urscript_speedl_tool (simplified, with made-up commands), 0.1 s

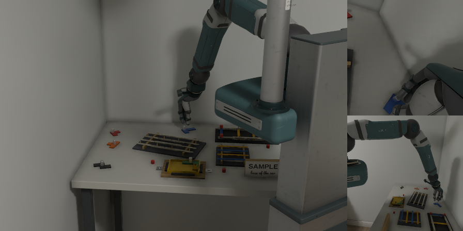R 52 718 1798, 6 99 -12, -40 14 91, 16, tips 15 32 125, 21 63 126, 4 62 126. Camera 768, 0 36 93, 100 0 0

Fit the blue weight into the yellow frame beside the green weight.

speedl(in_tool([0.003, 0.041, 0.071, 0.00, 0.00, 0.00]), a=5)
rq_move(213)
set_thumb([0.000, 0.000, 0.000])
set_index([0.000, 0.000, 0.000])
set_middle([0.000, 0.000, 0.000])
